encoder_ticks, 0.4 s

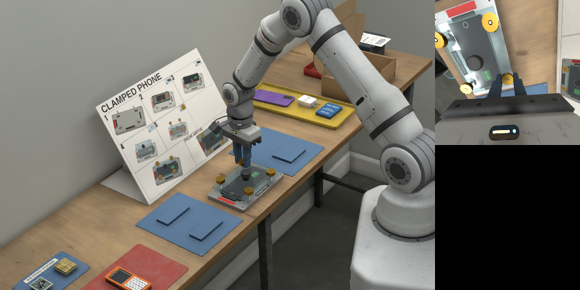R joints 32 44 101 0 34 90, 521 -293 45, 0 0 -100, 85 -53 0, 23. Torso joints 541. Base. Camera 68 1346 1175, 26 -81 -53, -96 -26 -7
2418,2550,3202,2049,2440,3069,23,541,0,0,2048

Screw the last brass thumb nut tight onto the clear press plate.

2417,2550,3203,2043,2434,3099,13,541,0,0,2048
